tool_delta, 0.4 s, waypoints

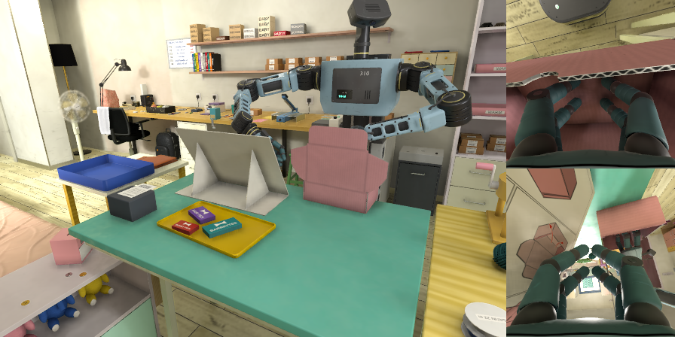R 87 350 1109, 63 60 -49, 70 -15 70, 3, tips 19 -10 131, 19 9 131, -19 9 131, -19 -10 131. L 337 472 1077, -9 100 -2, 73 6 -69, 28, tips 18 22 131, 19 -22 131, -19 -22 131, -19 22 131. Base. Camera 493, -1 32 95, 100 3 0

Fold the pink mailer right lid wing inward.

R488527525508499506501t500500500i500500500m500500500r500500500 L502500512503499499501t501501502i500499500m500499499r500500500 B500500500
